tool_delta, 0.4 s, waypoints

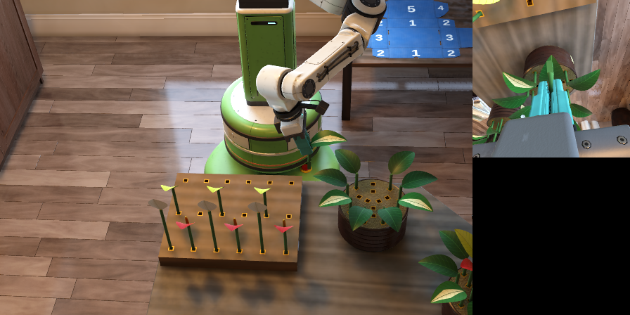R 72 1314 1335, 30 95 -4, 11 1 99, 7. Base. Camera 2351, -6 71 71, 100 8 0

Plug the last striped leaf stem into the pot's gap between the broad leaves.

R430508529484499451493 B500500500
